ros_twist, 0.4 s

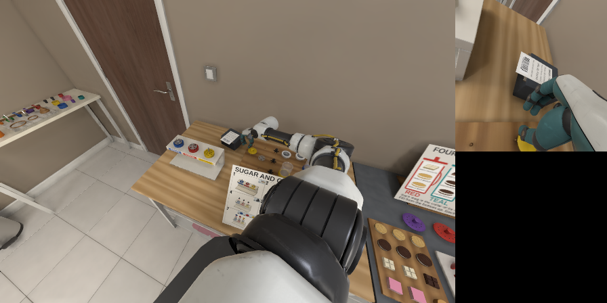R 383 -630 121, 0 0 -100, 99 -16 0, 22, tips 15 28 124, 23 65 125, 7 65 126, -10 40 66, -21 39 60. Base. Head -49 47. Camera 42 -67 757, 45 -51 -73, -75 -66 0

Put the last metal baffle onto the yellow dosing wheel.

twist: {linear: {x: -0.157, y: -0.121, z: -0.088}, angular: {x: 0.00, y: -0.01, z: -0.37}}
gripper: {position: 0.023}
thumb: {thumb_x: 0.000, thumb_y: 0.000, thumb_z: 0.000}
index: {index_x: 0.000, index_y: 0.000, index_z: 0.000}
middle: {middle_x: 0.000, middle_y: 0.000, middle_z: 0.000}
ring: {ring_x: 0.000, ring_y: 0.000, ring_z: 0.000}
little: {little_x: 0.000, little_y: 0.000, little_z: 0.000}
cmd_vel: {linear: {x: 0.000, y: 0.000}, angular: {z: 0.000}}
head: {pan: 0.00, tilt: 0.00}
